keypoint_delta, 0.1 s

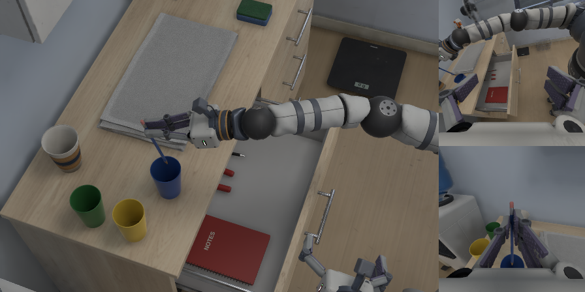R -180 1101 758, -97 22 10, 10 2 99, 6. L 187 1049 449, 13 48 87, 93 25 -28, 120. Camera 1570, -3 84 54, 100 3 0

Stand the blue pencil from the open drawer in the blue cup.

R493507499499490505497490493 L500500500500500500500500500
